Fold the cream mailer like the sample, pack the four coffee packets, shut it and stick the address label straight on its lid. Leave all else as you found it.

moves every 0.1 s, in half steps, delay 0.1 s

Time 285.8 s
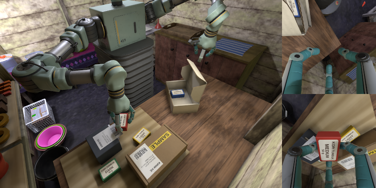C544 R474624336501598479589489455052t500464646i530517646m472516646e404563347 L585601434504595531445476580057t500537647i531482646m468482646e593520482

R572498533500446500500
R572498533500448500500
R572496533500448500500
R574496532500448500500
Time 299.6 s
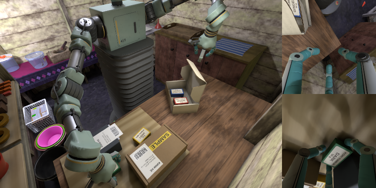C544 R461647291509599507440499580069t500483647i547527647m451528647e421584349 L585601434504595531445476580057t500537647i531482646m468482646e593520482

Rt500506500
Rt500506500
Rt500506500
Rt500506499
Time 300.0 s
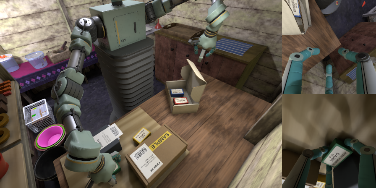C544 R461647291509599507440499580064t500490647i547527647m451528647e421584349 L585601434504595531445476580057t500537647i531482646m468482646e593520482

Rt500504498i494497500m505497500
Rt500507495i488493499m511493499
Rt500509494i484491498m515491498
Rm514492499
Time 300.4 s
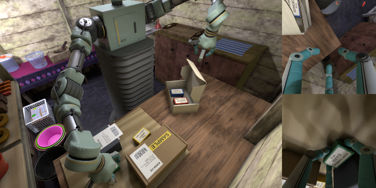C544 R461647291509599507440499580057t500495645i545526647m453527647e421584349 L585601434504595531445476580057t500537647i531482646m468482646e593520482

Rt500507496m513493499
Ri487493499
hold
Rt500506497
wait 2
R499480504
R499458502
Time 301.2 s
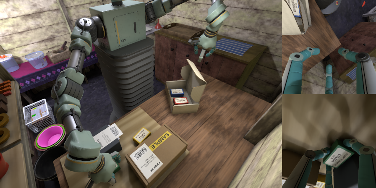C544 R461647291509599507440499580056t500496645i544525646m454526646e421584349 L585601434504595531445476580057t500537647i531482646m468482646e593520482

R499426502
R499400502
R499382504
R499382504
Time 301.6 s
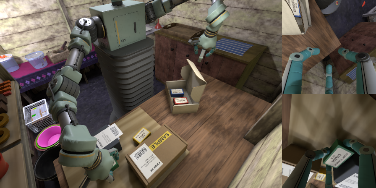C544 R461634291509599507440500580056t500496645i544525646m454526646e418579347 L585601434504595531445476580057t500537647i531482646m468482646e593520482

R499410504
hold
hold
hold
